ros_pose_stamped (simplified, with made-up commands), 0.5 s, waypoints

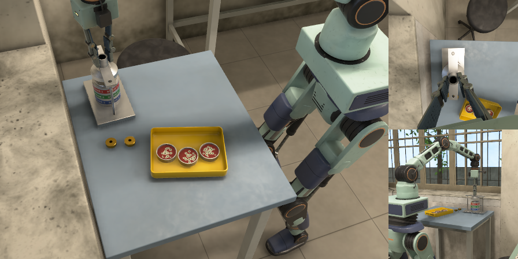R 653 -171 177, 0 0 -100, -95 -31 0, 26. Base. Camera 733 699 929, -24 -58 -78, -95 32 5
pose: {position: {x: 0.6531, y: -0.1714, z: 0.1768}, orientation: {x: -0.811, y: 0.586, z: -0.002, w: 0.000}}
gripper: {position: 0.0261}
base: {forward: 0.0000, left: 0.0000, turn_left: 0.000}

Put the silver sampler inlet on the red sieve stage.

pose: {position: {x: 0.6534, y: -0.1707, z: 0.1654}, orientation: {x: -0.810, y: 0.586, z: -0.003, w: 0.003}}
gripper: {position: 0.0168}
base: {forward: -0.0001, left: 0.0001, turn_left: 0.000}
